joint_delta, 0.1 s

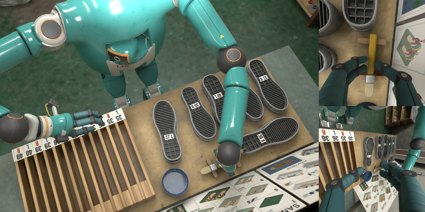R joints 74 95 -42 113 141 -71 -53, 397 -204 307, 1 71 -70, -1 70 71, 36, tips 0 -27 146, 12 26 147, -12 26 147. L joints 96 31 -79 46 -96 88 35, 629 173 57, -1 17 -99, 100 0 -1, 17, tips 0 16 146, 12 -17 146, -12 -18 146. Torso joints 461. Base. Camera 727 -110 1118, -35 13 -93, 38 92 -2

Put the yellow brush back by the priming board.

R500500500500500500500499t500500500i500500500m500500500 L519528507555510525498532t500520500i500480500m500481500
